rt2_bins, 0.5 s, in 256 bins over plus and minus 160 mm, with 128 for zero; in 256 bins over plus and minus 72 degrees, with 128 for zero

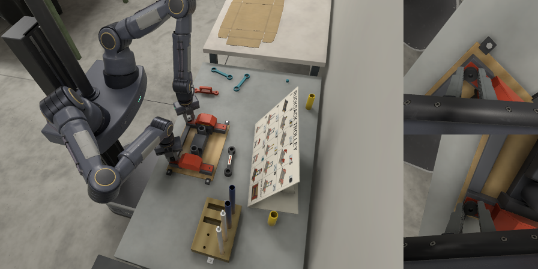R 372 -113 52, 0 -1 -100, 89 45 0, 22. L 373 119 51, 0 0 -100, 78 63 0, 22. Base. Camera 787 -667 1095, -25 54 -80, 95 30 -10

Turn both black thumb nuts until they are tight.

0 128 127 128 129 128 102 255 128 128 128 128 128 99 255 128 128 128
